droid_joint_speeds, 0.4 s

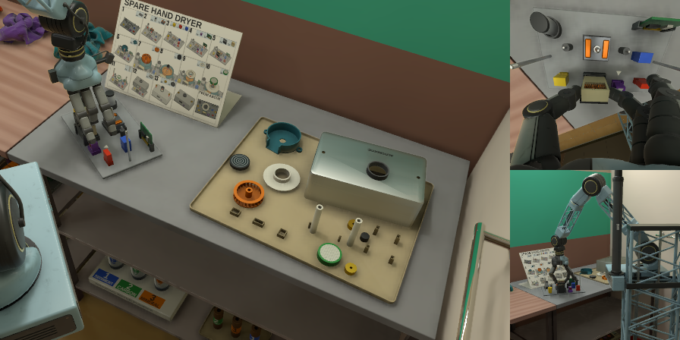R joints -84 35 -24 115 21 35 126, 317 522 945, 1 -3 -100, 17 -98 3, 42, tips 0 -34 176, 30 97 176, 0 32 178, -30 106 171. Torso joints 551. Base. Camera 196 -561 1823, 37 59 -72, 89 -44 9

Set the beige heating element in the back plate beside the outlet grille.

[0.02, 0.04, 0.02, 0.00, 0.02, -0.04, -0.02, 0.82, 0.000, 0.000, 0.000, 0.000, 0.000, 0.000, 0.000, 0.000, 0.000, 0.000, 0.000, 0.000, 0.000, 0.000, 0.000, 0.000]
